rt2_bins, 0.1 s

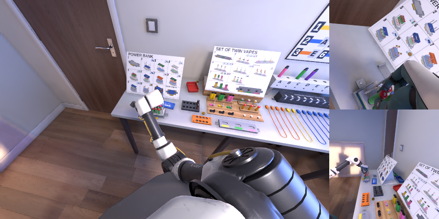R 562 -248 73, 8 -6 -99, 97 -23 9, 3, tips 17 33 124, 16 59 126, 7 45 63, -10 43 56, -22 42 51. Base. Head -32 47. Camera 76 -45 646, 55 -36 -75, -53 -85 2

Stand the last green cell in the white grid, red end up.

0 128 128 127 127 127 128 255 128 128 128 128 128 128 128 128 128 128 128 128 128 128 128 128 128 128 128 128
